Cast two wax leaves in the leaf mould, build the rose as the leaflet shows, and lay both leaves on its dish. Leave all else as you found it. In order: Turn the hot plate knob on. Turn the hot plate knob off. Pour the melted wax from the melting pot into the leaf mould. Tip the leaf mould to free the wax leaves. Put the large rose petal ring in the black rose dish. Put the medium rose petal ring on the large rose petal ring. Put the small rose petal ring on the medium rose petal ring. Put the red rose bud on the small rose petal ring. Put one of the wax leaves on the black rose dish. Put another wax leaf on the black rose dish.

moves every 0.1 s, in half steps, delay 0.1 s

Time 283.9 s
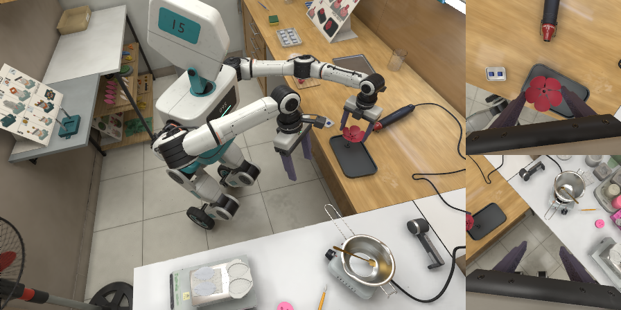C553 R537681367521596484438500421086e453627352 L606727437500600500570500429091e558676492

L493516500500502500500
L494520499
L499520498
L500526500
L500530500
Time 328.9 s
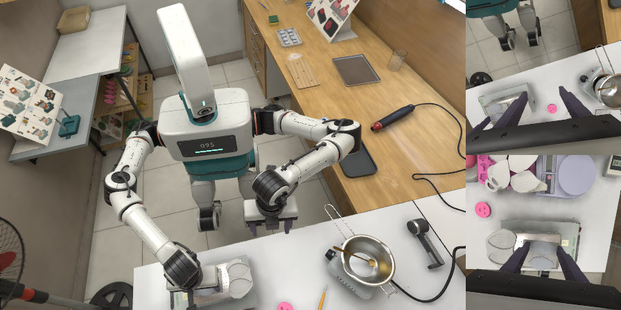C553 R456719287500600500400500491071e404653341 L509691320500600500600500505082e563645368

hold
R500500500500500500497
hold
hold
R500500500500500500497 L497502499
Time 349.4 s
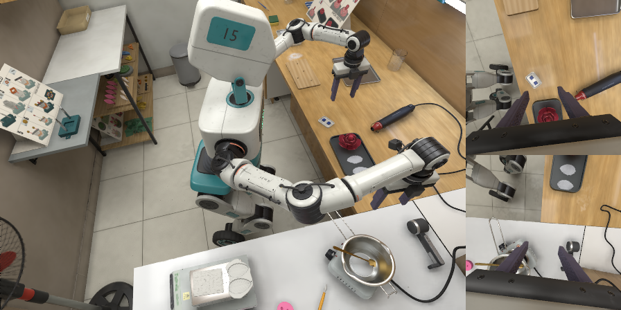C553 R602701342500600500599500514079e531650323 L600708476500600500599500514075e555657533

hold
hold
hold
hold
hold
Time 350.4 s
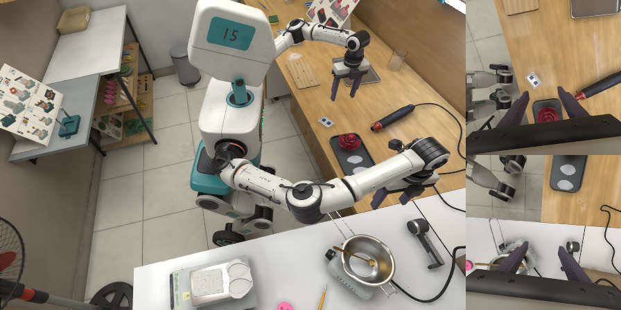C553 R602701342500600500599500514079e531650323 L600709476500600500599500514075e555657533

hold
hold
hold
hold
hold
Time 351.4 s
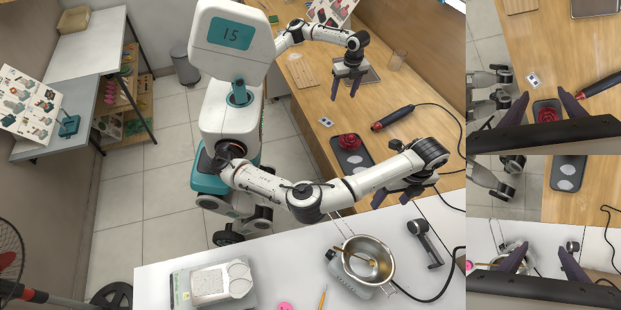C553 R602701342500600500599500513079e531650323 L600709476500600500599500514075e555657533

hold
hold
hold
hold
hold
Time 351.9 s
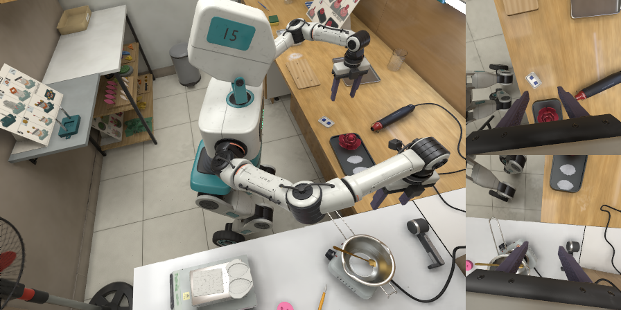C553 R602701342500600500599500513079e531650323 L600709476500600500599500514075e555657533

hold
hold
hold
hold
hold
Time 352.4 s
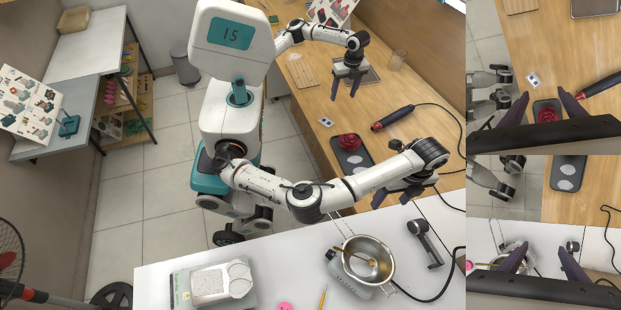C553 R602701342500600500599500514079e531650323 L600709476500600500599500514075e555657533

hold
hold
hold
hold
hold
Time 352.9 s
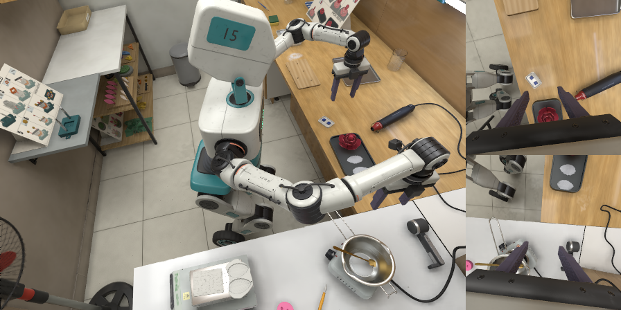C553 R602701342500600500599500514079e531650323 L600709476500600500599500514075e555657533

hold
hold
hold
hold
hold
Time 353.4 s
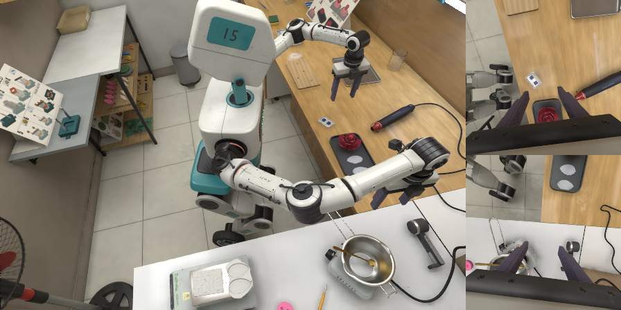C553 R602701342500600500599500514079e531650323 L600709476500600500599500514075e555657533

hold
hold
hold
hold
hold
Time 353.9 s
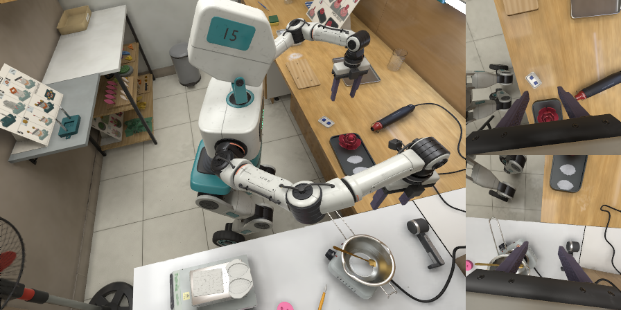C553 R602701342500600500599500514079e531650323 L600709476500600500599500514075e555657533

hold
hold
hold
hold
hold
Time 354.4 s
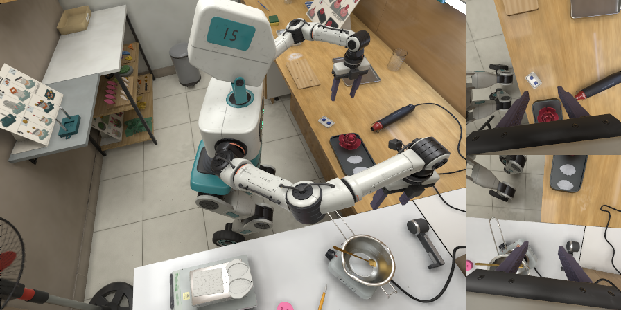C553 R602701342500600500599500514079e531650323 L600709476500600500599500514075e555657533

hold
hold
hold
hold
hold
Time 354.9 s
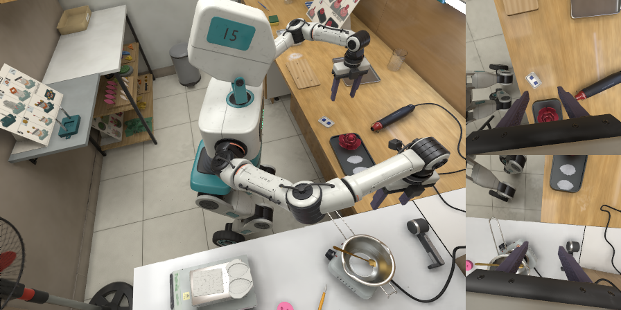C553 R602701342500600500599500514079e531650323 L600709476500600500599500514075e555657533

hold
hold
hold
hold
hold
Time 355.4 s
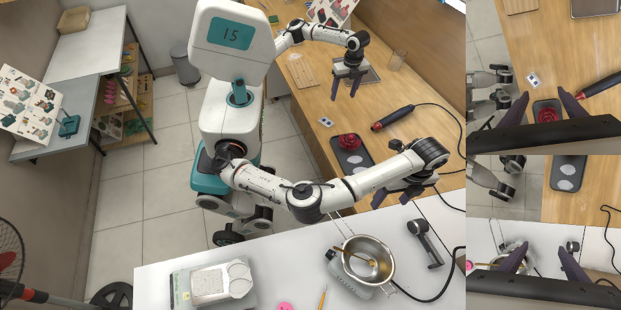C553 R602701342500600500599500514079e531650323 L600709476500600500599500514075e555657533

hold
hold
hold
hold
hold
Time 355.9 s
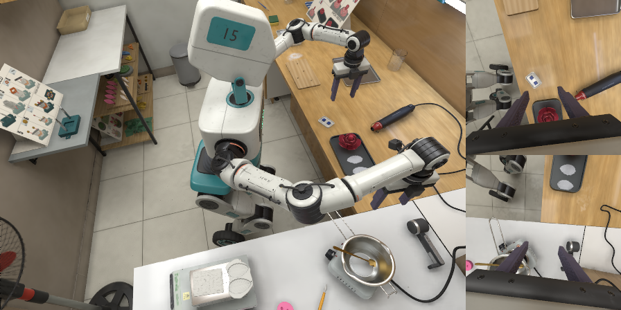C553 R602701342500600500599500514079e531650323 L600709476500600500599500514075e555657533

hold
hold
hold
hold
hold
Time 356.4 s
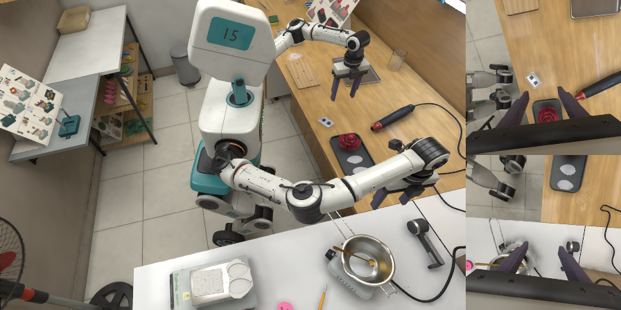C553 R602701342500600500599500514079e531650323 L600709476500600500599500514075e555657533

hold
hold
hold
hold
hold
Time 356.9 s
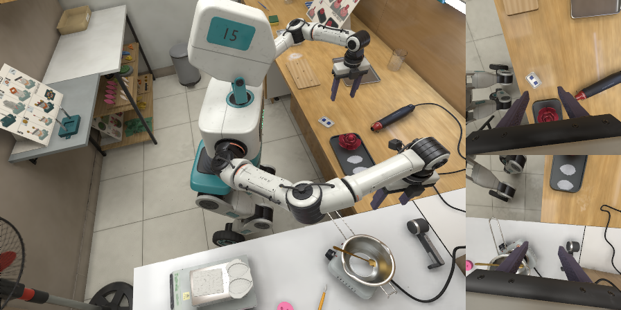C553 R602701342500600500599500514079e531650323 L600709476500600500599500514075e555657533

hold
hold
hold
hold
hold
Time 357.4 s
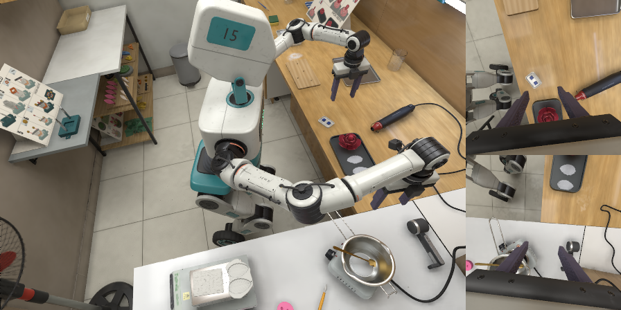C553 R602701342500600500599500514079e531650323 L600709476500600500599500514075e555657533

hold
hold
hold
hold
hold
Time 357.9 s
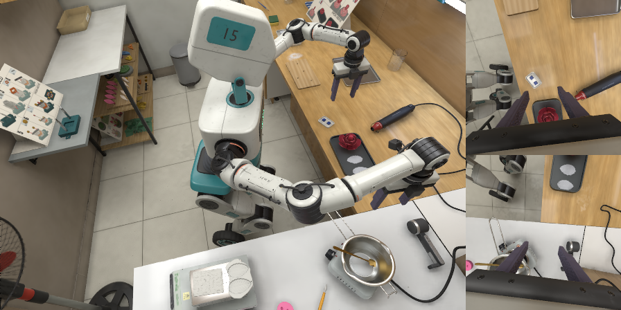C553 R602701342500600500599500514079e531650323 L600709476500600500599500514075e555657533

hold
hold
hold
hold
hold
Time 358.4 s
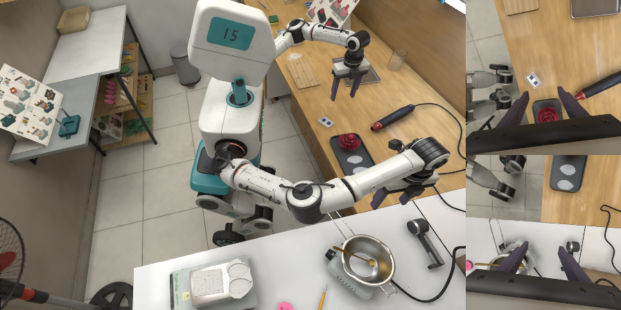C553 R602701342500600500599500514079e531650323 L600709476500600500599500514075e555657533

hold
hold
hold
hold
hold
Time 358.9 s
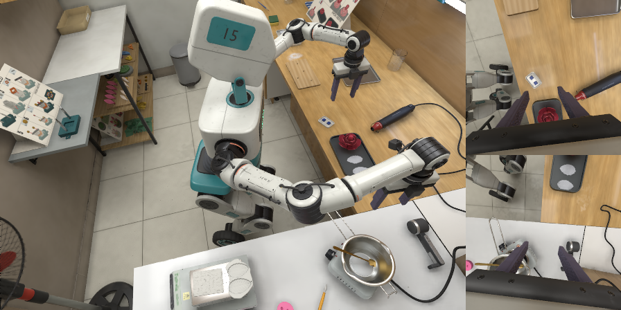C553 R602701342500600500599500514079e531650323 L600709476500600500599500514075e555657533

hold
hold
hold
hold
hold
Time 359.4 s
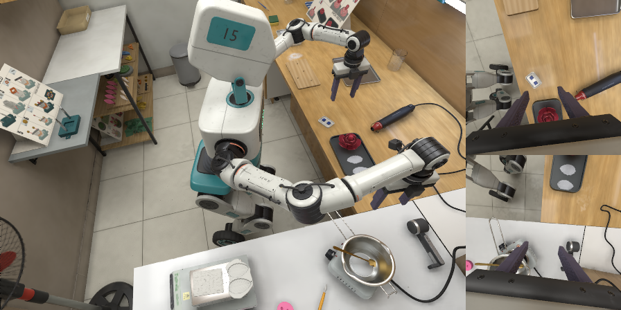C553 R602701342500600500599500514079e531650323 L600709476500600500599500514075e555657533

hold
hold
hold
hold
hold
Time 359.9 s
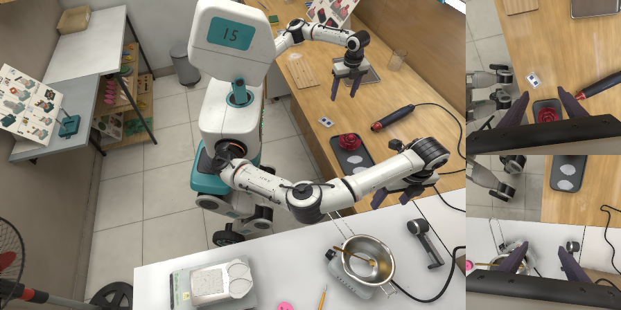C553 R602701342500600500599500514079e531650323 L600709476500600500599500514075e555657533

hold
hold
hold
hold
hold
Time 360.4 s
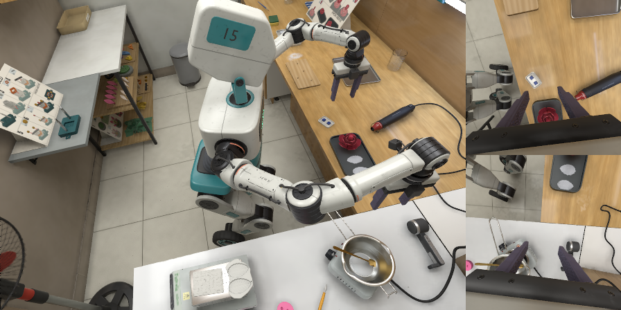C553 R602701342500600500599500514079e531650323 L600709476500600500599500514075e555657533

hold
hold
hold
hold
hold
